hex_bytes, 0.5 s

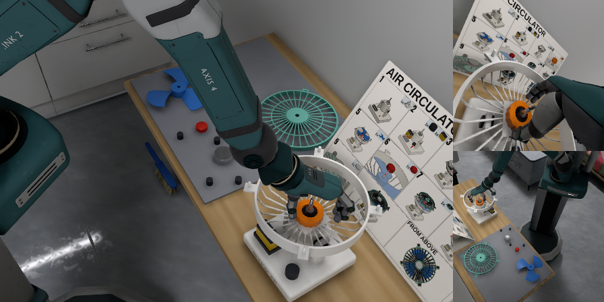R 163 778 535, 5 100 0, 100 -5 -4, 67, tips 12 4 124, 21 86 125, 4 86 125. Base. Camera 926, -1 75 66, 100 1 0

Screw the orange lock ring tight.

84B77B80D88971A6885FC81C82F7F6800800800800800800800800800
